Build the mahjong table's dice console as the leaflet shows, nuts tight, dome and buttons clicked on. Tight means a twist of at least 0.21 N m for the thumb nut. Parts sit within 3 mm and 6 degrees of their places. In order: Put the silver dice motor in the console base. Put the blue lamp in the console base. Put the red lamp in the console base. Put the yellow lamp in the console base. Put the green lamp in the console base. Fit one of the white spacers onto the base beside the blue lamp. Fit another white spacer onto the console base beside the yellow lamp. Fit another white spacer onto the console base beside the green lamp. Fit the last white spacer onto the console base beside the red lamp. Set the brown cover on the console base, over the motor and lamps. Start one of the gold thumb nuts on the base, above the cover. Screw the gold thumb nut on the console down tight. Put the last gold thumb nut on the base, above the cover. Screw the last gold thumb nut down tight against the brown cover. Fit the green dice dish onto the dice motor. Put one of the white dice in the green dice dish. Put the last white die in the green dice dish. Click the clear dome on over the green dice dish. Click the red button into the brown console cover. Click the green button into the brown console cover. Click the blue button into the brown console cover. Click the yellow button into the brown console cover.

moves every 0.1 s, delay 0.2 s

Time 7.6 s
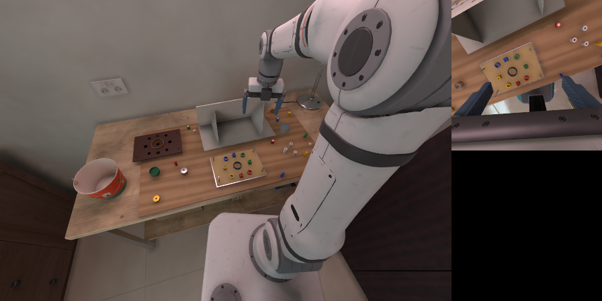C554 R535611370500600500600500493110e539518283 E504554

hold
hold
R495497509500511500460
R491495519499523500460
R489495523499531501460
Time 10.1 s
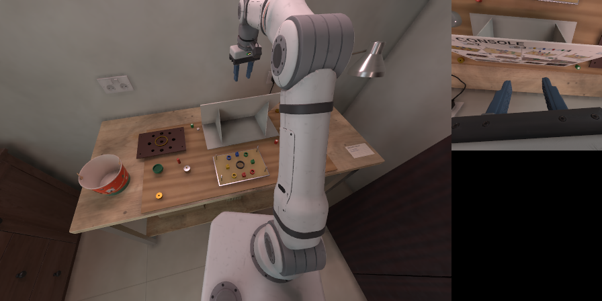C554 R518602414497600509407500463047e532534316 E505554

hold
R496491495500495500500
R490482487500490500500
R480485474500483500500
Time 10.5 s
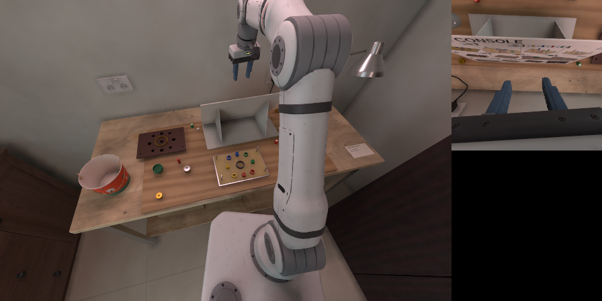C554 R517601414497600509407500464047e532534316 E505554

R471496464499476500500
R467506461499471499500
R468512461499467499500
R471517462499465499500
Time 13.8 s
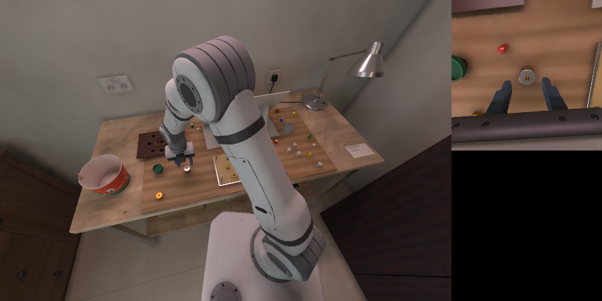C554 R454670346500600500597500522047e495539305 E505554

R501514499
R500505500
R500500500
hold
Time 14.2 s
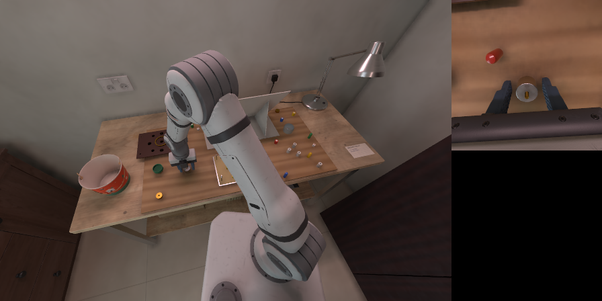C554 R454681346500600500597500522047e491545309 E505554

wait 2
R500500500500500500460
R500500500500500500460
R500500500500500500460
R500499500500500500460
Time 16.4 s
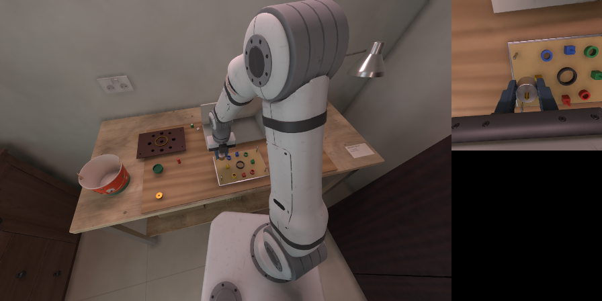C554 R499662352499600500597501522030e520527302 E505554

R537519498
R524515499
R512510499
R504506499
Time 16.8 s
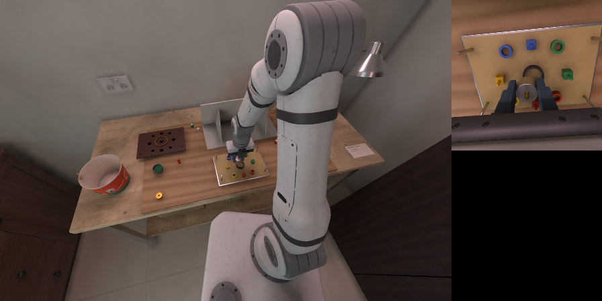C554 R517669351499600500597501522030e528528306 E505554

R501504500
hold
hold
hold
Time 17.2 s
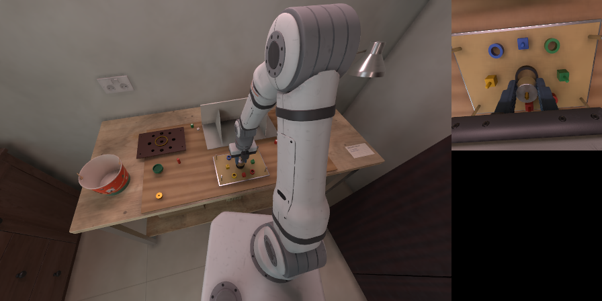C554 R519672351500600500597500522030e528530309 E505554

R499500502
R499501503
R499506502
R500510501
R500510500
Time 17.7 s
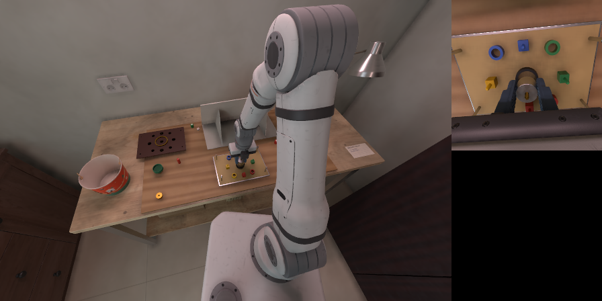C554 R518672352500600500597500522030e528530310 E505554

R500508500
R500507500
R500507500
R500505500
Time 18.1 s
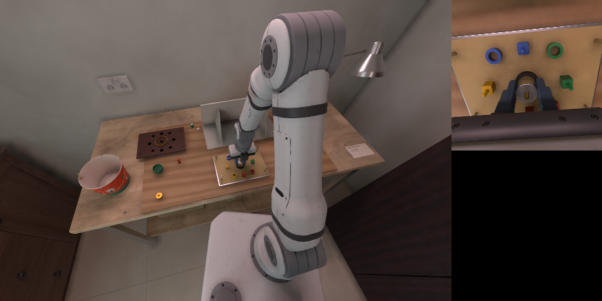C554 R518676352500600500597500522030e527533313 E505554

hold
hold
R500503500
R500502500
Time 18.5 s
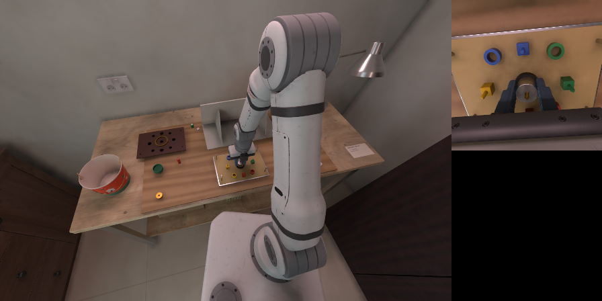C554 R518677352500600500597500522030e527533315 E505554

R501502500
hold
R501502501
R500502501
R499502501
R498502501
R498502500
R498502499
R499502498
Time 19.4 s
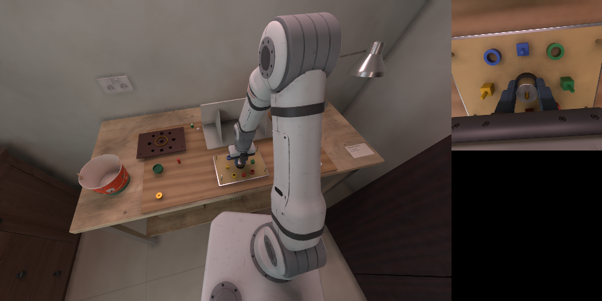C554 R518677352500600500597500522030e527533315 E505554

R500502497
R501502498
hold
R501503500
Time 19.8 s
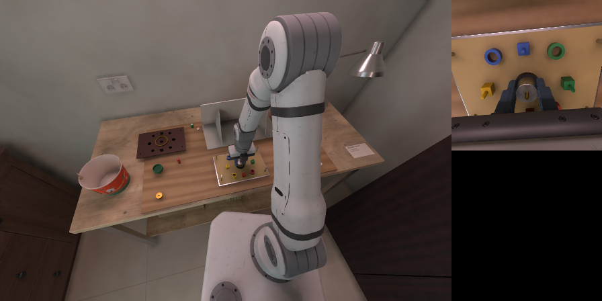C554 R518677352500600500597500522030e527533314 E505554

R500504500
hold
hold
R500497500
R500492500
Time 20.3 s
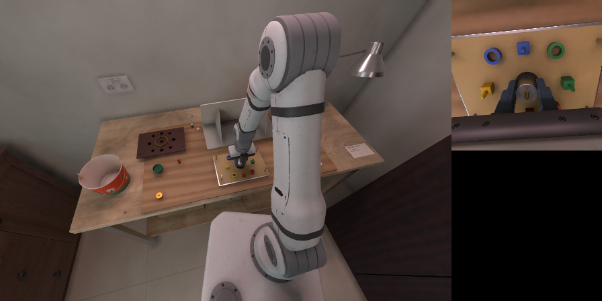C554 R518677352500600500597500522030e527533315 E505554

R500492499
R500496499
hold
hold
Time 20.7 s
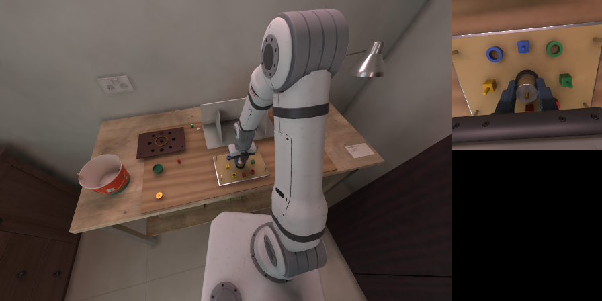C554 R518675352500600500597500522030e528532312 E505554

R500500501
R500501501
R501504501
R501506500
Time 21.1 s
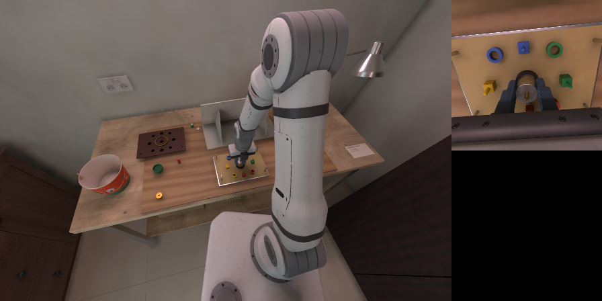C554 R518675352500600500597500522030e528532312 E505554

R500507500
R500508500
R500505500
hold
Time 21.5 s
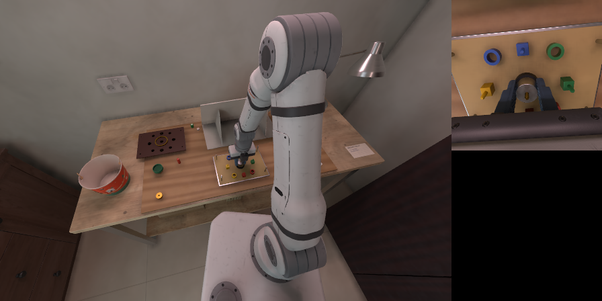C554 R518677352500600500597500522030e527533314 E505554

hold
R500504500
R500502500
R501502500
hold
R501502501
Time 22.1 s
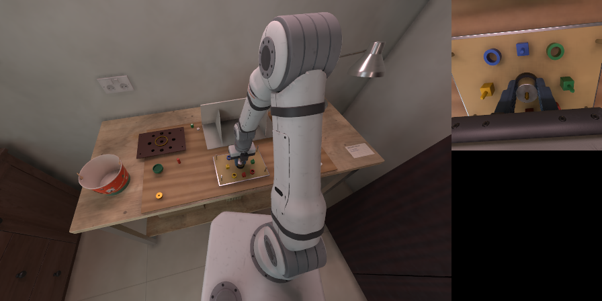C554 R519677352500600500597500522030e527533314 E505554

R500502502
R499502501
R498502501
R498502500
R498502499
R499502499
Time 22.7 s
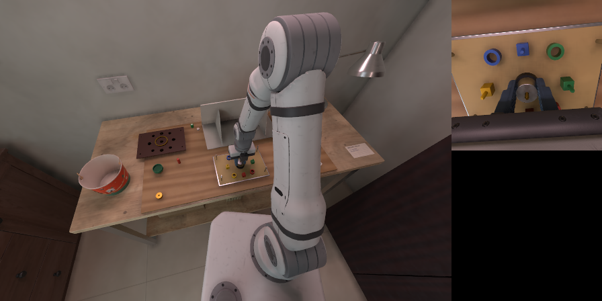C554 R518677352500600500597500522030e527533315 E505554

R500502498
R501502498
hold
R501503500
R500504500
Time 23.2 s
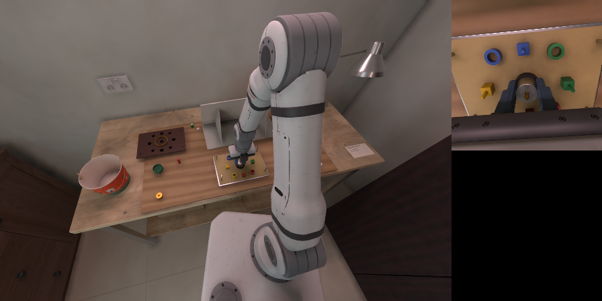C554 R518677352500600500597500523030e527533314 E505554

R500504501
hold
hold
R500498500
R500493500
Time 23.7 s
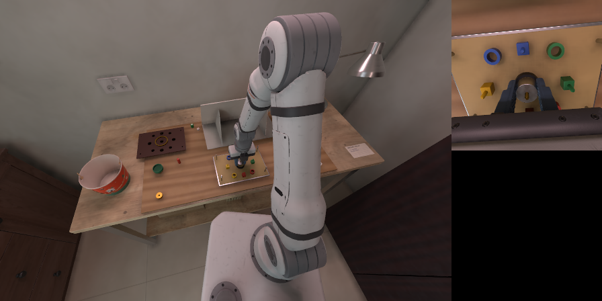C554 R518677352500600500597500522030e527533315 E505554

R500492499
hold
hold
hold
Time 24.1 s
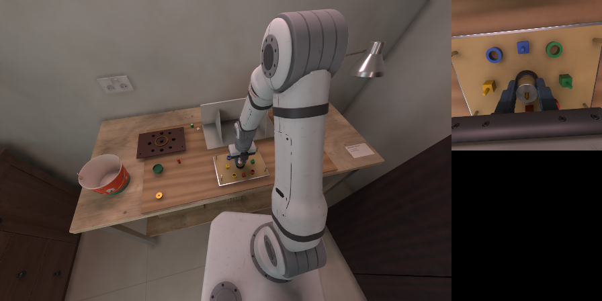C554 R518675352500600500597500522030e528532313 E505554

R500500501
hold
R500503501
R500506500
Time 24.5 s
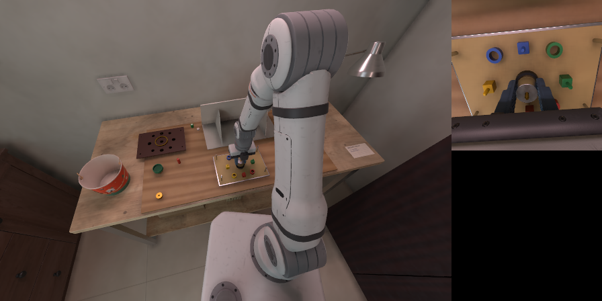C554 R518675352500600500597500522030e528532313 E505554

R500508500
R500508500
R500506500
hold
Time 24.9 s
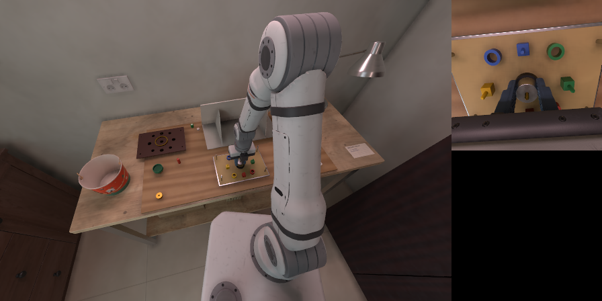C554 R518677352500600500597500522030e527533314 E505554

hold
R500504500
R500503500
R501503500
R502503500
R501503501
hold
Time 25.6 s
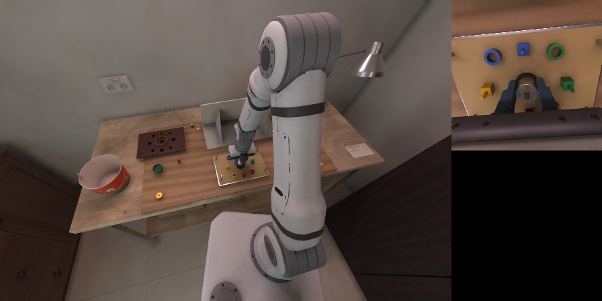C554 R518677352500600500597500522030e527533315 E505554

R499503501
R498503501
R498503500
hold
R499503499
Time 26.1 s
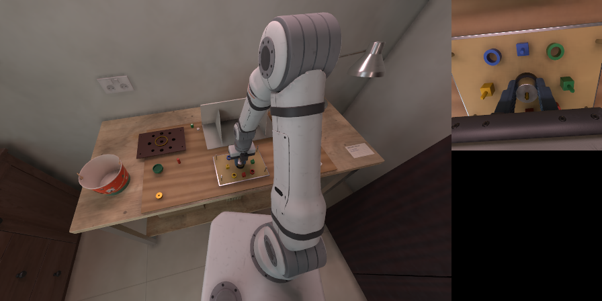C554 R518677353500600500597500522030e527533315 E505554

R500503498
R501503498
hold
R501504499
R500505500
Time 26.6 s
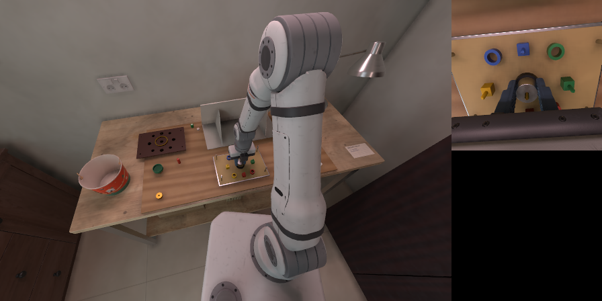C554 R518677352500600500597500522030e527533314 E505554

hold
hold
R500498500
R500493501
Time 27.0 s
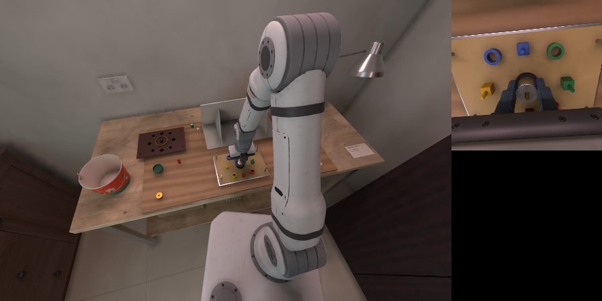C554 R518677352500600500597500522030e527533315 E505554

R500492500
hold
hold
hold
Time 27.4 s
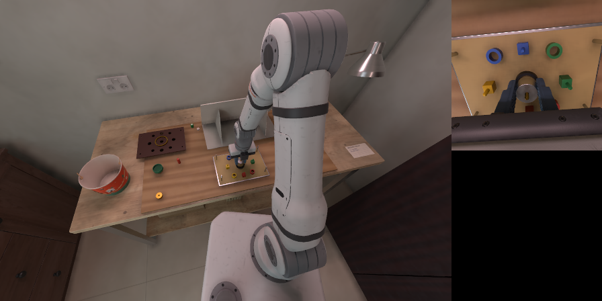C554 R518675352500600500597500522030e528532313 E505554

hold
R500501500
R500503500
R500506500
R500508499
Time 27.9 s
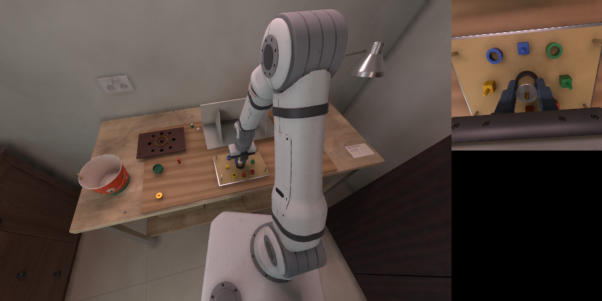C554 R518675352500600500597500522030e528532313 E505554

R500508500
R500506500
hold
hold
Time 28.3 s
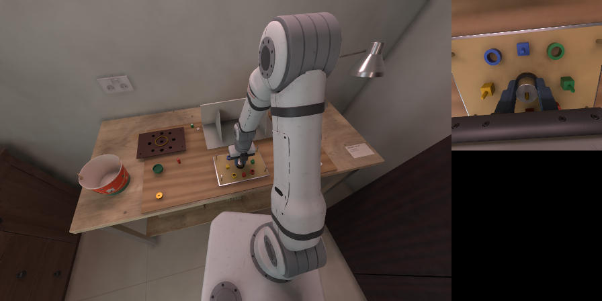C554 R518677352500600500597500522030e527533315 E505554

R500504500
R501503500
hold
R502503501
hold
R500503501
